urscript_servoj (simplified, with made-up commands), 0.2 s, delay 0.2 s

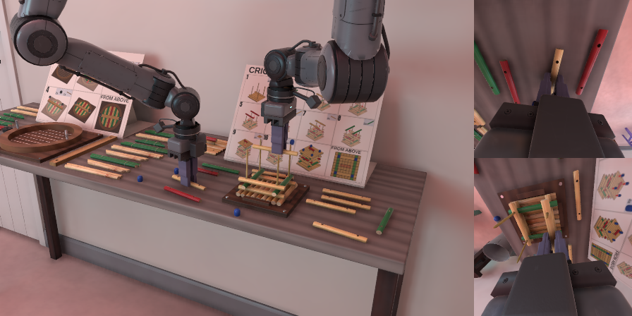R joints -1 3 -31 90 -45 -87 -15, 327 -32 119, 0 0 -100, 100 1 0, 12. L joints -14 22 -28 90 -28 -64 -43, 246 188 14, 0 0 -100, -98 22 0, 12. Torso joints 650. Base. Camera -629 -400 501, 83 42 -38, 46 -89 1
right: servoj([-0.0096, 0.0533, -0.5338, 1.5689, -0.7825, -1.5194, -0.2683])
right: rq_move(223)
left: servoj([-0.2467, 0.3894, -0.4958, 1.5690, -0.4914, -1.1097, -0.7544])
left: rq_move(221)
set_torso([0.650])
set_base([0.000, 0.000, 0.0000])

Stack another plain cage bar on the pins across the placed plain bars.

right: servoj([0.0867, 0.1297, -0.7026, 1.3926, -0.6653, -1.3225, -0.2359])
right: rq_move(255)
left: rq_move(255)
set_base([0.000, 0.000, -0.0002])
